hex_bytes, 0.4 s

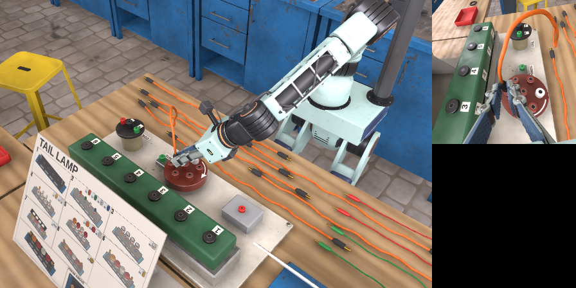R -73 763 766, -63 71 31, 44 0 90, 14. Base. Camera 905, 2 68 73, 100 -2 0

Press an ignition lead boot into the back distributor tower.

7FB7FC8287FB80D7F0FFF800800800
